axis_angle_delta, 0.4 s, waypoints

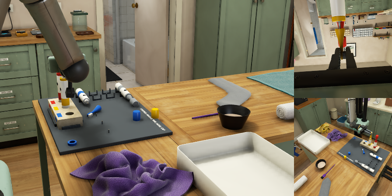R 349 464 221, 1 100 -10, -100 1 -1, 12. Base. Camera 142 -773 524, 36 87 -34, 92 -38 0

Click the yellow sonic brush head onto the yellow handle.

position: 0.0 0.0 -1.7; gripper: 0.0
base: 0.0 0.0 0.0
